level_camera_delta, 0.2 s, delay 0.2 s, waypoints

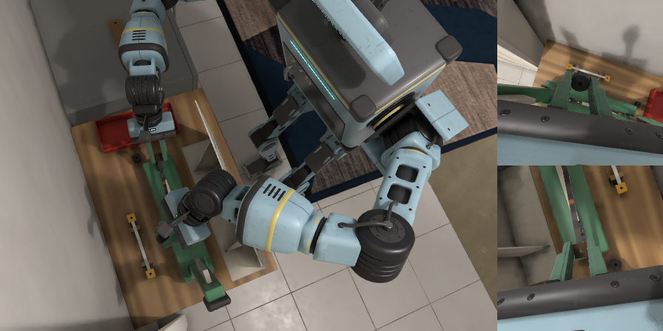R -103 1138 388, 14 85 -51, -96 1 -26, 21. L -65 973 149, -47 84 -27, -47 2 88, 25. Base. Camera 1264, 12 94 31, 99 -12 0

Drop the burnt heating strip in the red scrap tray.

R481497570501533500479 L501500500501500500475 B501499500
